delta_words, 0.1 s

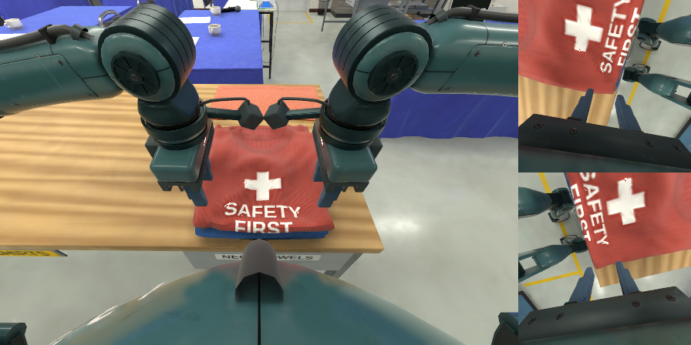R 106 275 212, 2 100 7, 1 -7 100, 40. L -94 274 214, 0 100 8, -3 8 -100, 40. Base. Head 0 48. Camera 1224, 0 74 67, 100 0 0

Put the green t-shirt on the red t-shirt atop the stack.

R right 0 B500501500
